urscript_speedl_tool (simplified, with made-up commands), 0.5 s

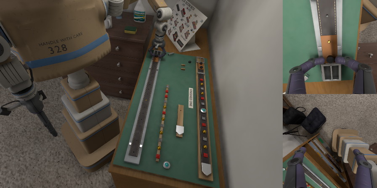R -334 543 325, 1 100 0, -65 0 76, 126, tips 0 -74 146, 0 74 147. L 145 722 980, 0 100 0, -97 0 23, 24, tips 0 21 130, 0 -20 131. Base. Camera 757, 3 76 65, 100 -4 0

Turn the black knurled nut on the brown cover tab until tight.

right: speedl(in_tool([0.000, 0.000, 0.000, 0.00, 0.00, 0.00]), a=5)
right: rq_move(0)
right: set_thumb([0.000, 0.000, 0.000])
right: set_index([0.000, 0.000, 0.000])
left: speedl(in_tool([0.000, 0.000, 0.000, 0.00, 0.00, 0.00]), a=5)
left: rq_move(255)
left: set_thumb([0.000, -0.012, -0.007])
left: set_index([0.000, 0.023, -0.011])
set_base([0.000, 0.000, 0.000])
